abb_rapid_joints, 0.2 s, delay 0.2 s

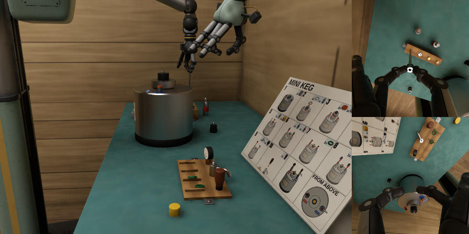R joints 113 51 -120 95 -72 25 -66, 534 -300 340, -8 20 -98, -94 -33 1, 23, tips 0 -21 129, 23 102 129, 0 19 131, -23 103 129. L joints 97 30 -128 57 -63 22 -142, 660 356 226, 1 1 -100, 13 -99 0, 7, tips 0 12 145, 23 -99 132, 0 -12 146, -23 -98 134. Torso joints 825. Base. Camera 178 -1038 388, 27 92 -28, 96 -28 0
T_ROB_R: MoveAbsJ [113.2,50.9,-120.2,95.3,-71.9,24.8,-65.8], vmax, fine, tool0;
T_ROB_R: g_MoveTo 22.7;
T_ROB_R: Set_thumb [0.0,-21.1,129.3];
T_ROB_R: Set_index [23.0,102.3,129.5];
T_ROB_R: Set_middle [0.0,19.3,131.1];
T_ROB_R: Set_ring [-23.0,102.7,129.2];
T_ROB_L: MoveAbsJ [96.7,30.1,-127.7,57.1,-62.9,22.4,-141.6], vmax, fine, tool0;
T_ROB_L: g_MoveTo 7.0;
T_ROB_L: Set_thumb [0.0,12.4,144.6];
T_ROB_L: Set_index [23.0,-99.5,131.9];
T_ROB_L: Set_middle [0.0,-12.3,145.7];
T_ROB_L: Set_ring [-23.0,-97.6,133.6];
Set_torso [825.1];
Set_base [0.0,0.0,0.0];

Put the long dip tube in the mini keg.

T_ROB_R: Set_thumb [0.0,-21.3,129.4];
T_ROB_R: Set_index [23.0,102.6,129.6];
T_ROB_R: Set_middle [0.0,19.7,131.0];
T_ROB_R: Set_ring [-23.0,102.1,130.1];
T_ROB_L: MoveAbsJ [99.5,30.9,-127.4,59.0,-65.0,22.7,-141.6], vmax, fine, tool0;
T_ROB_L: g_MoveTo 0.0;
T_ROB_L: Set_thumb [0.0,-1.7,138.5];
T_ROB_L: Set_index [23.0,-90.0,139.3];
T_ROB_L: Set_middle [0.0,8.5,135.6];
T_ROB_L: Set_ring [-23.0,-90.4,139.3];
Set_base [0.1,0.0,0.0];
